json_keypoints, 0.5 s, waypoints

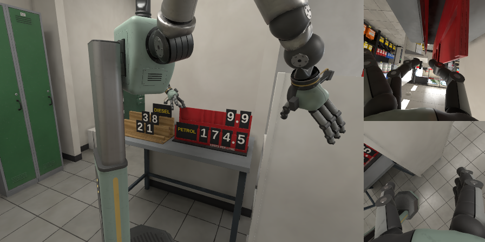R 354 -562 383, 58 8 -81, 0 -100 -10, 126, tips 0 -75 145, 23 74 147, 0 74 147, -23 74 147. L 447 314 252, 38 -68 -63, 85 52 -6, 18, tips 0 18 145, 23 -103 129, 0 -17 147, -23 -101 131. Base. Camera -239 -831 529, 49 82 -28, 86 -50 4
{"right": {"points": [284.3, -571.6, 479.8, 354.1, -489.4, 389.8, 353.9, -634.8, 375.5], "thumb": [0.0, -75.3, 145.1], "index": [23.0, 73.6, 146.7], "middle": [0.0, 73.6, 146.7], "ring": [-23.0, 73.6, 146.7]}, "left": {"points": [401.5, 395.5, 327.4, 462.7, 323.4, 251.2, 430.9, 303.8, 253.4], "thumb": [0.0, 18.4, 144.8], "index": [23.0, -102.6, 129.3], "middle": [0.0, -16.8, 146.7], "ring": [-23.0, -100.7, 130.9]}, "base": [0.0, 0.0, 0.000]}

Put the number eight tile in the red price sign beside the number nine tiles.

{"right": {"points": [284.5, -571.4, 480.0, 354.2, -489.2, 390.0, 354.1, -634.6, 375.6]}, "left": {"points": [296.4, 515.9, 314.6, 339.6, 466.3, 212.5, 308.0, 445.8, 216.0], "thumb": [0.0, 18.4, 144.9], "index": [23.0, -102.6, 129.5], "middle": [0.0, -17.1, 146.8], "ring": [-23.0, -102.9, 128.8]}, "base": [0.1, 0.0, 0.000]}
